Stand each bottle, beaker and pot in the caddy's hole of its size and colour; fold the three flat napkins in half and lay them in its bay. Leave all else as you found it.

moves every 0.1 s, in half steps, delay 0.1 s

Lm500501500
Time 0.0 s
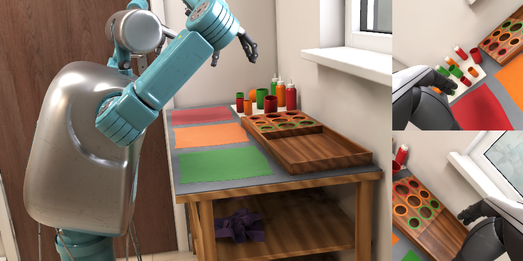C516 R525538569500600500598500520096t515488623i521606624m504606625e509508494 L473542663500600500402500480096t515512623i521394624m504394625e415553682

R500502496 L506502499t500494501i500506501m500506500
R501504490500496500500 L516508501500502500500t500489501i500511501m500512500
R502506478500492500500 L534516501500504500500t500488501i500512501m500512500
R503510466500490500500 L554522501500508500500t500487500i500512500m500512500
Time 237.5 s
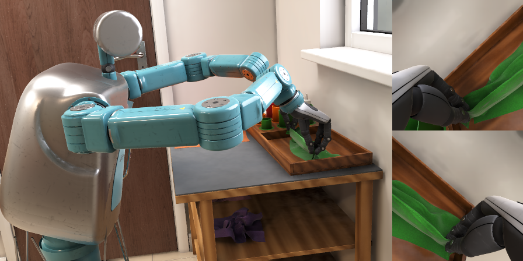C516 R571592520500600500600500505000t515541625i522551626m506550626e506552457 L566591573500600500401500486000t514460626i522450626m503452626e495546627

R492436497500494502500 L484440497e492466503
R490436497500494502500 L480440498e490462503
R488436497500494500500 L480440498
R486436497500494500500 L478438498
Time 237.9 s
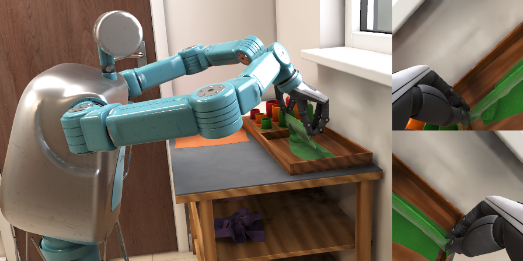C516 R569578520500600500600500509000t515541625i522551626m506550626e505545457 L563578572500600500401500486000t514460626i522450626m503452626e494539627

R486438497500494500500 L478440496
R486438497500494500500 L480440498
R484438497 L480440498
R482438498500498500500 L478440498
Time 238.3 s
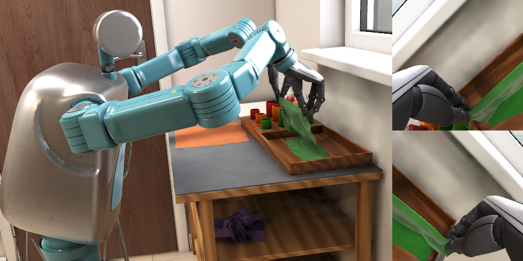C516 R566565519500600500599500513000t515541625i522551626m506550626e504539457 L558565572500600500401500486000t514460626i522450626m503452626e492533627

R480438498e490460503 L478438498
R480440496 L480438498e488464495
R480440496 L480442498e485462491
R480444498 L480446498
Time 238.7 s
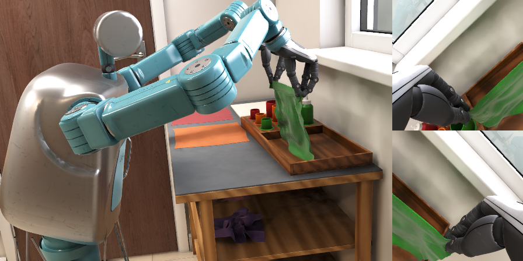C516 R561552518500600500599500514000t515541625i522551626m506550626e502532457 L554552571500600500401500486000t514460626i522450626m503452626e490526625

R486460497 L486460499
R492474499 L492474499
R496488498 L496488498
hold
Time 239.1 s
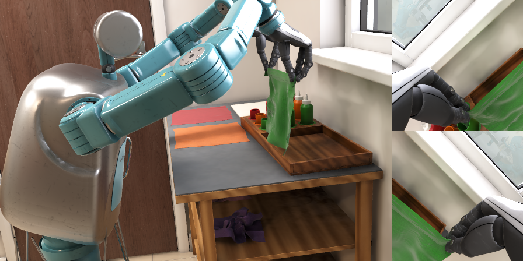C516 R559544518500600500599500514000t515541625i522551626m506550626e501529458 L551544571500600500401500486000t514460626i522450626m503452626e489523624

hold
R500500500
hold
hold
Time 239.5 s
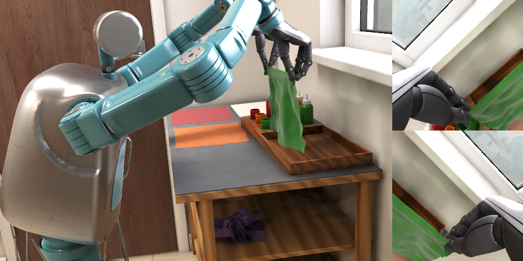C516 R558544518500600500599500514000t515541625i522551626m506550626e501529458 L551544571500600500401500486000t514460626i522450626m503452626e489523624

hold
hold
hold
hold
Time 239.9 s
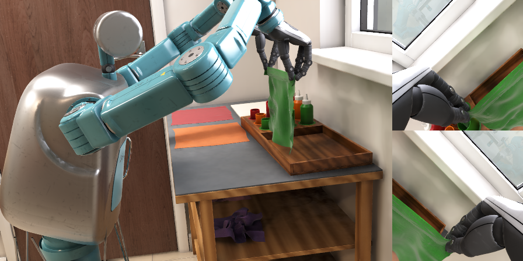C516 R558544518500600500599500514000t515541625i522551626m506550626e501529458 L551544571500600500401500486000t514460626i522450626m503452626e489523624

hold
hold
hold
hold
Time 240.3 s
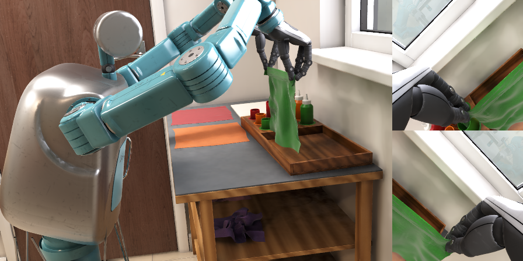C516 R558544518500600500599500514000t515541625i522551626m506550626e501529458 L551544571500600500401500486000t514460626i522450626m503452626e489523624

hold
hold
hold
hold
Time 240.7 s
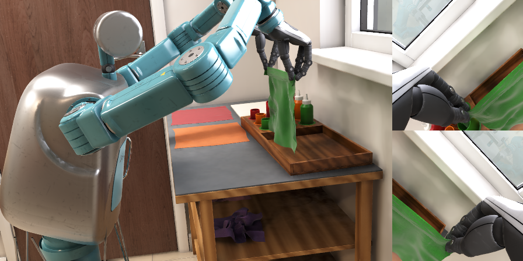C516 R558544518500600500599500514000t515541625i522551626m506550626e501529458 L551544571500600500401500486000t514460626i522450626m503452626e489523624

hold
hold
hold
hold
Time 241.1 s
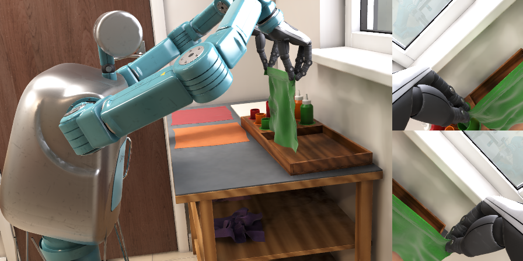C516 R558544518500600500599500514000t515541625i522551626m506550626e501529458 L551544571500600500401500486000t514460626i522450626m503452626e489523624

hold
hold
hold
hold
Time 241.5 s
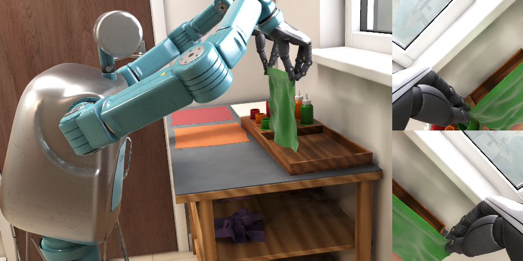C516 R558544518500600500599500514000t515541625i522551626m506550626e501529458 L551544571500600500401500486000t514460626i522450626m503452626e489523624

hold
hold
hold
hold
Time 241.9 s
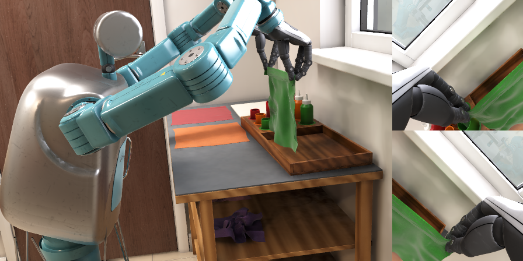C516 R558544518500600500599500514000t515541625i522551626m506550626e501529458 L551544571500600500401500486000t514460626i522450626m503452626e489523624

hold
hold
R494498499498500502500 L492498501
R484496499498500504500 L484496499500500504500
R468494499499500508500 L468494499499500508500
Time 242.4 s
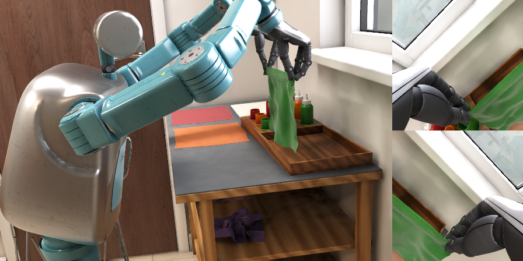C516 R557543518499600500599501514000t515541625i522551626m506550626e501528458 L549544571499600500401499486000t514460626i522450626m503452626e488522624

R455494496499498510500 L456494498499500510500
R449498494497498510500 L450498498499500510500
R447502495497500510500 L447502497499500510500
R451510494499500508500 L451510496499500508500
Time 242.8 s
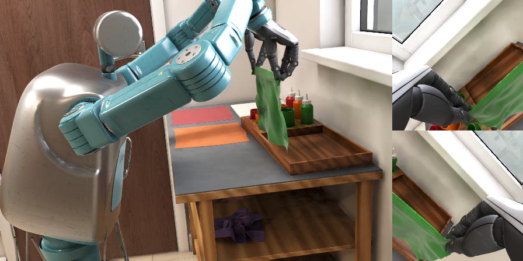C516 R546543517492600498599509514000t515541625i522551626m506551626e500528456 L539543570492600499401492486000t514460626i522450626m503452626e487522627

R457518494499500506500 L457518496499500506500
R468530497 L470530497
R482538500 L482538500
R500542500 L500544502e499514516
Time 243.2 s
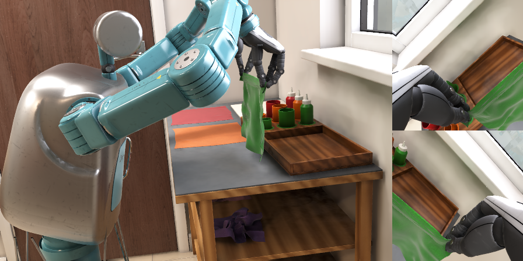C516 R539550517489599497598511514000t515541625i522551626m506551626e499530452 L532550569490599498402490486000t514460626i522450626m503452626e487524630

R516544501502500498500 L514544503502500498500
R526546504502500496500 L527544506502500496500
R535546505501500494500 L535544507501500494500
R539542505501500492500e506520497 L539544507501500492500
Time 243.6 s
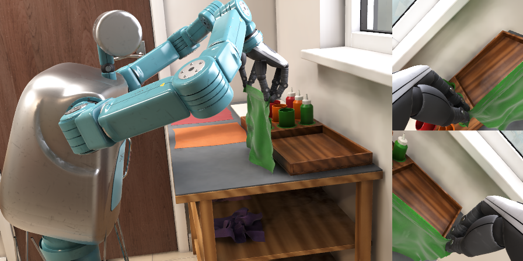C516 R544558517492600498599508514000t515541625i522551626m506551626e501536451 L537558570492600499401492486000t514460626i522450626m503452626e488528632

R539540505501500492500e504516498 L539540507501500490500
R541538504501500490500 L541538506501500490500
R543538506501500490500 L543536508501500490500
R545536506503500488500 L545536508501500488500
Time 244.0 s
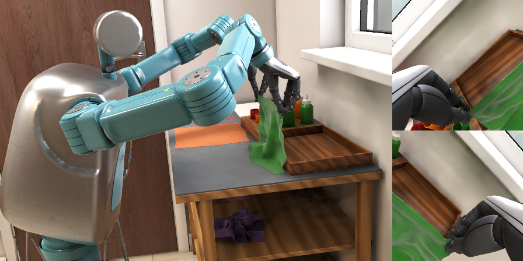C516 R554567519499600499599501514000t515541625i522551626m506550626e502540451 L547567571500600500401500486000t514460626i522450626m503452626e490533632

R547536506503500488500 L547534508503500488500
R547534506503500486500 L547534508503500488500
R547534506501500486500 L547534508501500486500
R547532506501500486500 L549532508501500486500
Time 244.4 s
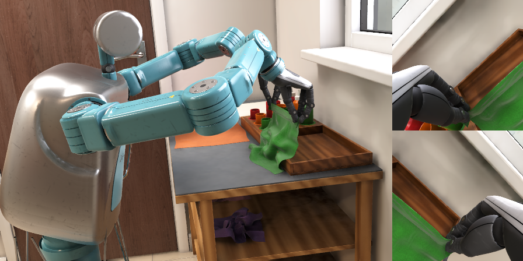C516 R564575520508600501599492514000t515541625i522551626m506550626e504545452 L557575573509600501401509486000t514460626i522450626m503452625e491538632

R547530506503500486500 L549530508503500486500e506516497
R549530506503500486500 L549530506503500484500e506514495
R551528506503500484500 L549528508503500484500
R551526508503498484500 L549526510503500484500
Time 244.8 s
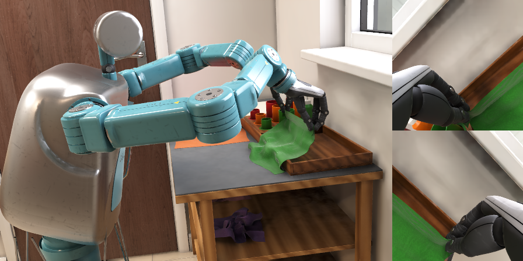C516 R573580521517598502597483514000t515541625i522551626m506550626e505550454 L566580574518598503403518486000t514460626i522450626m503452625e493542631

R551526508503500484500 L551526510503500484500
R551526506503500484500 L551526508503500484500
R549524506502500482500e505516512 L551522508503500484500
R547522506502500482500 L547522508502500482500
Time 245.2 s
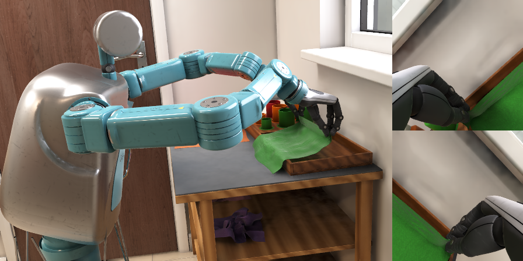C516 R585586523530595504594470514000t515541626i522551626m506550626e506554457 L578586576530595505406530486000t514460626i522450625m503452625e495547629

R545518506502500482500 L545520506502500482500
R541518504502500482500 L541518506502500482500
R537518505503500484500 L537516507502500482500e505514492
R528512503503500486500 L529512505501500486500
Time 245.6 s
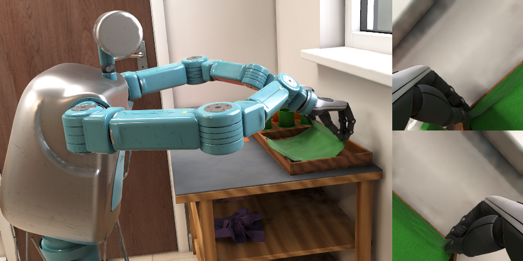C516 R593589524539592505591460513000t515541626i522551626m506550625e507559460 L585589577540591506409540487000t514460626i522450625m503452625e496551627

R518508500 L518506502501500492500
R508502499502500496500 L508502501502500496500
R502500500500500498500
R500500500
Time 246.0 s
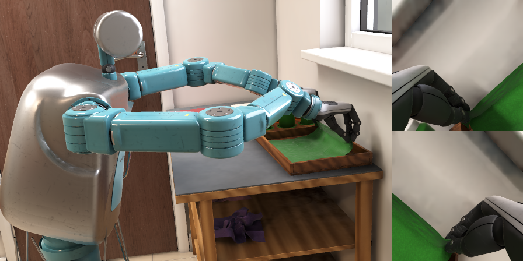C516 R595590525543590506589457513000t515540626i522551626m506550625e507560461 L588590577544590507411544487000t514460626i522450625m503452625e496552626

hold
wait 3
R502502500500500498500 L502504502500500498500
R504506500502500496500 L504508502500500496500
R506514501501500494500 L506514501501500494500
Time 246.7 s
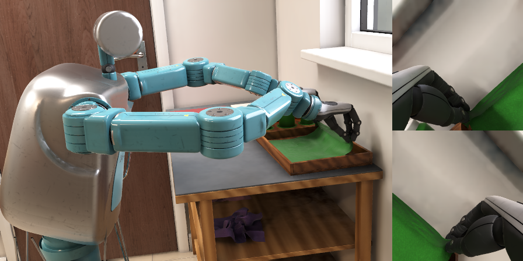C516 R596591525544589506589455513000t515540626i522551626m506550625e507561461 L588591577545589506412545487000t514460626i522450625m503452625e496553626

R508518501501500490500 L508518501501500492500
R510520501501500488500 L510522501501500490500
R510520501503500490500 L508522501501500490500
R508514501503500492500 L506514501501500492500
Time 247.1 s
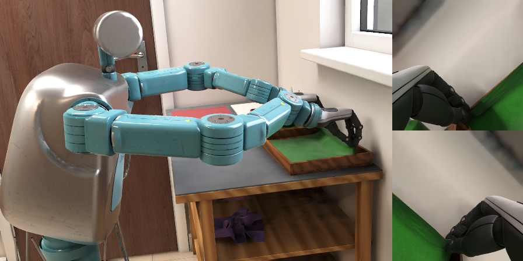C516 R598595525551586507585449512000t515540626i522551626m506550625e507565461 L591595578550586507415551488000t514460626i522450625m503452625e497557626

R504510500 L504508502499500494500
hold
hold
R500500500
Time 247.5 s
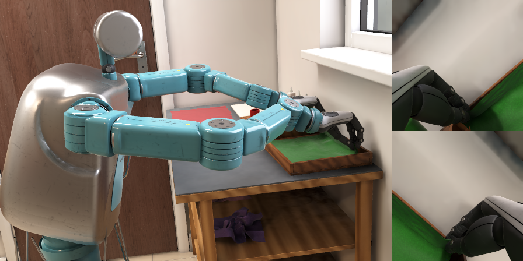C516 R599596525552585508584447512000t515540626i522551626m506550625e507567461 L591596578553585507416553487000t514460626i522450625m503452625e497558626

L500500500
hold
Rt504534483i497478489m499489494 Lt505465484i497520490m502509495
Rt502518492i498491495m498498497 Lt503482492i498508496m501500498
Rt501498498i499506500m497508500 Lt501501498i499491501m499489500
Rt500492499i500511500m497512500 Lt501509499i500488500m498488500
Rt500490499i500512499m498512500 Lt501510499i500487499m499487500
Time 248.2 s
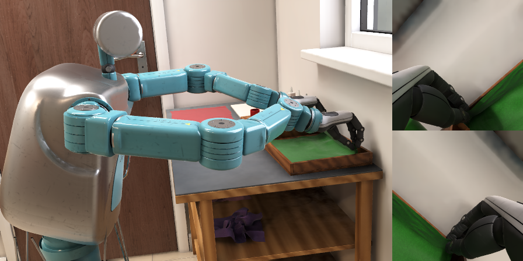C516 R599596525552585508584447512000t515540624i521554626m505554625e507567461 L591596578553585507416553487000t514460624i521446626m505446625e497558626

Rt500491500m499507500 Li500492499m500493500
Rt500497500i500503500m500502500 L500500500t500503500i500497500m500498500
Li500501500
Ri500498500
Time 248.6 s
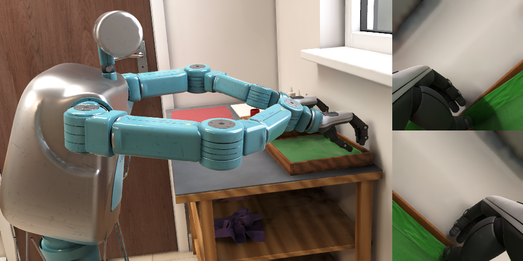C516 R599596525552585508584447512017t515531624i521563625m504563625e507567461 L591596578553585507416553487017t515469624i521437625m504437625e497558626

Ri500499500 Li500501500
Ri500499500
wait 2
R498494500 L500496500
R498488500498500502500 L498488500500502504500
R494480499499500506500 L494478499501502508500
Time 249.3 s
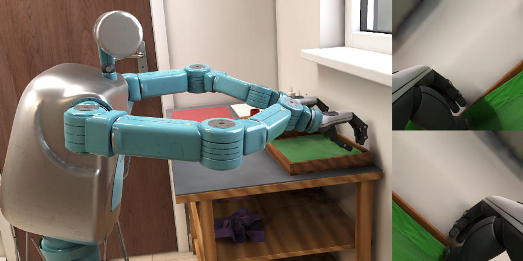C516 R598595525552585507584448512016t515531624i521562625m504563625e507566461 L591595578552585507416552488016t515469624i521438625m504438625e497558626

R490472499497500510500e502468500 L490472497499500512500
R488474497497500514500e502464500 L490474497497498516500
R486478499498500518500t500496500i500504500m500503500 L488478495498500518500t500503500i500497500m500497500
R482488498498500520500t500491500i500509500m500509500 L486488495498500520500t500509500i500491500m500491500
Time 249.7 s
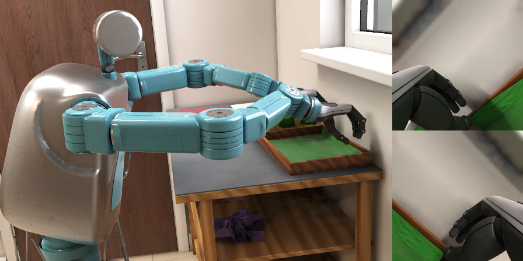C516 R596590525543590506589456513017t515531624i521563625m504563625e507559461 L588590577542590506410543487017t515469624i521437625m504437625e497553626

R480492498496500522500t500490500i500510500m500510500 L485492493498500520500t500510500i500490500m500490500
R478494498496500522500 L485494493498500520500
R478496498498500522500 L485496493496500522500e501480490
R482498498498500522500 L485498493496500522500
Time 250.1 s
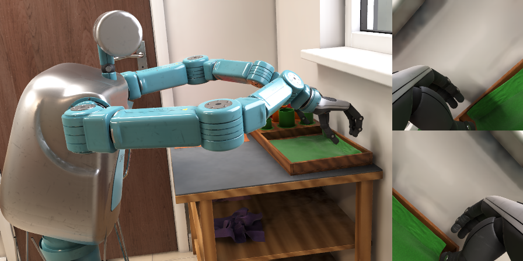C516 R590589524526596504595473514036t515521624i521573625m504573625e508556462 L584589576526597504404526486037t515479624i521427625m504427625e497549624

R484502497496500522500 L486502495498500522500m500499500
R484510499496500522500 L488510495498500522500
R486516499496500522500 L490516495496500522500
R488518499498500520500 L490520497496500522500
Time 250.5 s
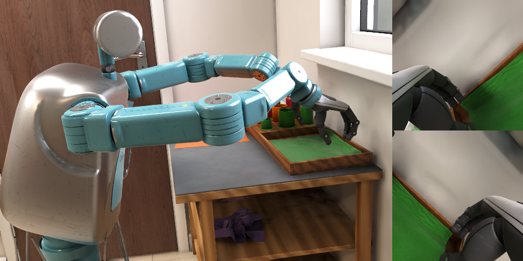C516 R586591524512599501598488514037t515521624i521573625m504573625e508554465 L581591575512599502402512486037t515479624i521427625m504427625e498548621

R488518501498500520500 L492518497498500520500
R490514501497500514500 L494514497499500514500
R494508499499500508500 L496508498499500508500
R498504498498500504500 L496504500
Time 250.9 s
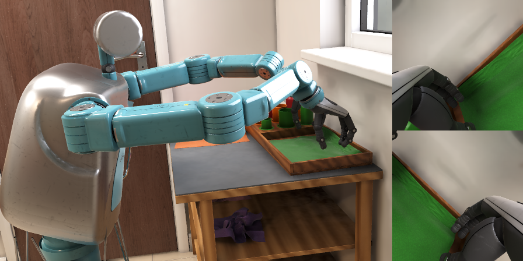C516 R584594524501600500599499515037t515521624i521573625m504573625e509554467 L579594574501600500401501486038t515479624i521427625m504426625e499549618

R500502500
hold
hold
R500504500500502500500 L502504500
R500508500 L504508502500502500500
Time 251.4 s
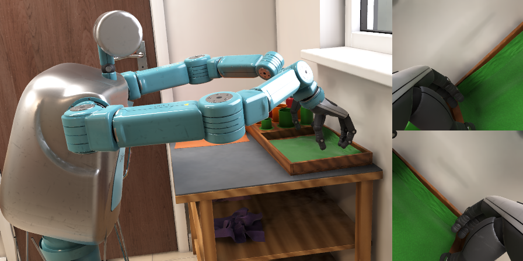C516 R584594524501600500599499514037t515521624i521573625m504573625e509554468 L579594574500600500401500486038t515479624i521427625m504426625e499549618

R502516502500504502500 L504516502500504502500
R502522502502506502500 L506522501500506502500
R502528502502508502500 L506526499500506500500
R502526502500508500500 L506526501500506500500
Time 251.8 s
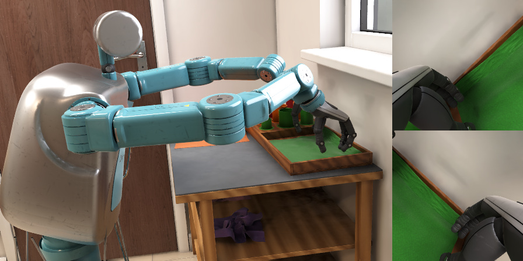C516 R584598524500600500599500511037t515521624i521573625m504573625e509557469 L580598574499600500401499489038t515479624i521427625m504426625e499552618

R502518502500506500500 L504520502500506500500
R502512502 L504512502
R500506500e500496500
hold
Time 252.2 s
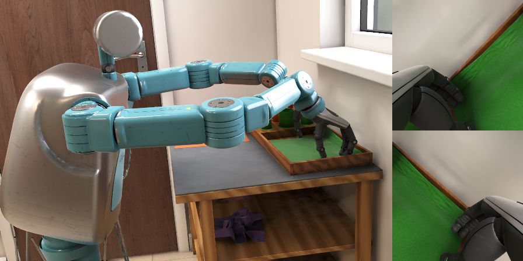C516 R585601524499600500600501507037t515521624i521573625m504573625e509557470 L581601575499600500400499492038t515479624i521427625m504426625e499554618

hold
hold
hold
R500504500 L500504500
R500506500 L500508500
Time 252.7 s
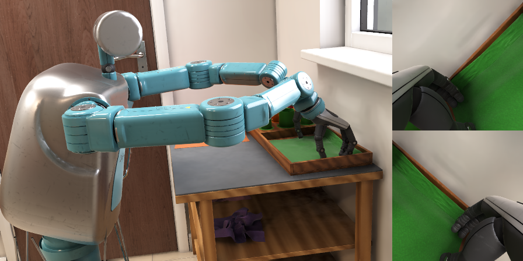C516 R584602524499600501600501507037t515521624i521573625m504573625e509557469 L581602575499600500400499492038t515479624i521427625m504426625e499554618

R500510500 L500510500
R500510500 L500508500
R500510500 L498510500
R500512500i500501500
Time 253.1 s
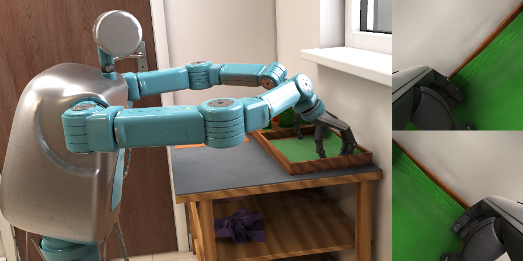C516 R584603524500600501600500507037t515521624i521573625m504573625e509558469 L581602574500600500400500492037t515479624i521427625m504426625e499554618

Rt500499500 L500512500i500499500
Lt500501500
Rm499500501 Li500499501
Lm499500501
hold
Rt501499501i500501501
Li501499500
Rm500501501 Li501498500
Lt500501501m500500501
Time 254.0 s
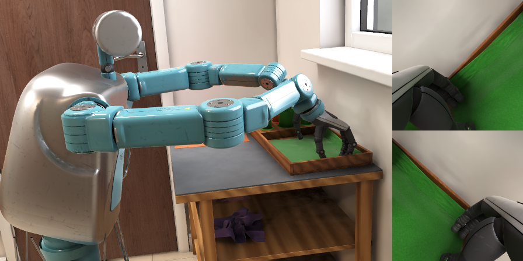C516 R584602524500600501600500508037t515521625i521573626m504573625e509558469 L581602574501600500400501493038t515480624i521427625m504427625e499555618

hold
Rm501501500
Rt501505500i500493500m500495500 Lt500495500i500505500m500506500
Rt500506500 L500512500t500494500
Ri500492500m500495500 Lt500494500i500506500
Rt500506500i500492500m500494500 Lt501493500i500506500m500505500
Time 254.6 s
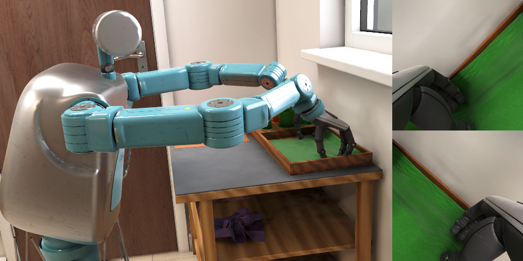C516 R584602524500600501600500508027t515525625i521567626m504568625e509558469 L581602574500600500400500493030t514477625i522431626m504433625e499555618

Rt500506500i500492500m500495500 L500510502t501493499i500506500m500505500
Rt500506500i500492499m500495500 Lt501492499i500506500m500505500
Rt500506500i500492499m500494500 L502512502t500493500i500506500m500505500
R500512498t500506500i500493500m500495500 Lt500496500i500506500m500505500
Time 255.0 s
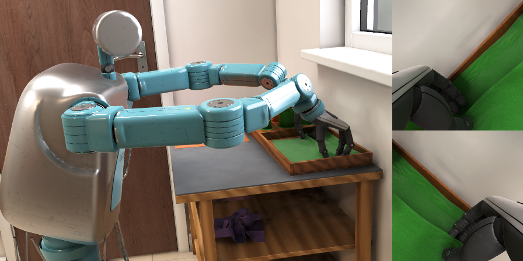C516 R584602524500600501600500508015t515530625i521558626m504562626e509558469 L581602574500600500400500492017t515470624i522437626m504438625e499555618

Rt500507500i500494500m500494500 Lt500496500i500506500m500505500
Rt500507500i500494500m500494500 Lt500494500i500507500m500505500
R502512500t500508499i500493499m500494500 Li500507500m500505500
Rt500508499i500493498m500494499 L500514500t500494500i500507500m500505500
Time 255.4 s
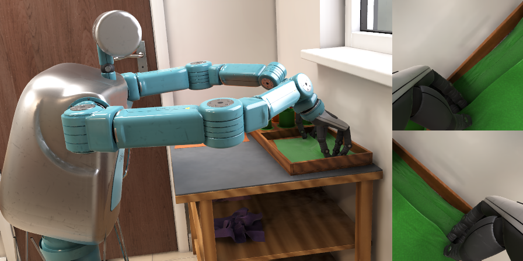C516 R584602524499600501600500508002t515536625i521551626m504555626e509558470 L581602574500600500400500492005t515465625i522445626m504445625e499555618

Rt500509499m500494499 Lt500494500i500507499m500506500
Rt501504499m500494500 Lt500493499i499507498m500506500
Ri499498500m500494500 L500512502t500491499m500506499
Rt502518494i498490496m501495497 Lt501484495i498511496m501505498
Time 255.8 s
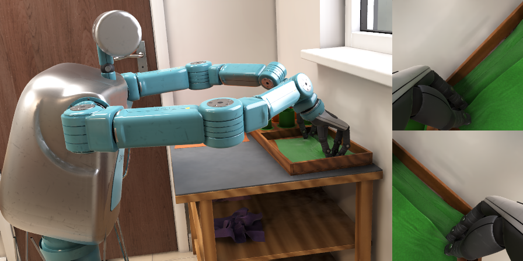C516 R584602524500600501600500508000t515536626i522551626m504550626e509558470 L581602574500600500400500493000t515463626i521448626m503449626e499554618

Rt503531488i498482492m501493495 Lt503471488i498519492m501509495
Rt505540481i497477488m501490493 Lt505461480i497527486m502513492
hold
R502514498i498476488 Li498525487
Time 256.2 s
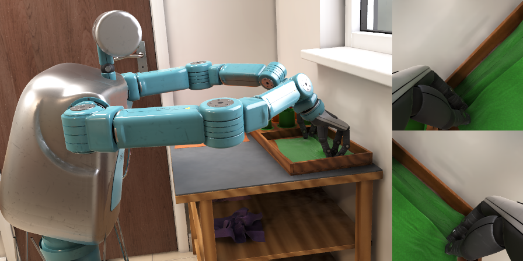C516 R584602524500600501600500508000t515539625i522550626m502547624e509558470 L581602574500600500400500493000t515462626i521449626m501450625e499555618

hold
Rt504537481 Lm503511494
Rt504538481
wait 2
R502510500 L502510500
R502506500 L502506500
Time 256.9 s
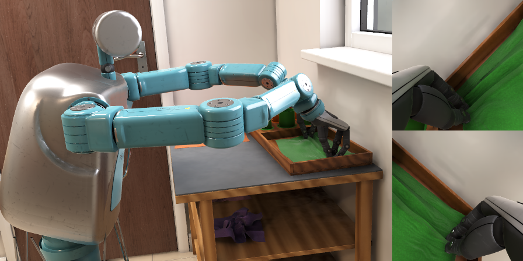C516 R584602524500600501600500508000t515539625i522550625m502547624e509558470 L581602574500600500400500493000t515461625i521450626m503454623e499555618

R502500500 L500498500
R500492500 L500490500
R498482500500500498500 L498482500500500498500
R498478500500500496500 L496478500500500496500
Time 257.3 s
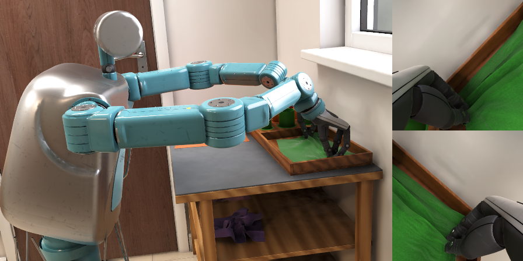C516 R584601524500600501600500508000t515539625i522550625m502547624e509557469 L581600574500600500400500493000t515461625i521450626m503454623e499553619

R498478500499500494500 L496480500500498496500
R498480498499500494500 L496480500499498494500
R498480498499500494500 L494480499501498494500
R498482500499498494500 L494482501501498494500
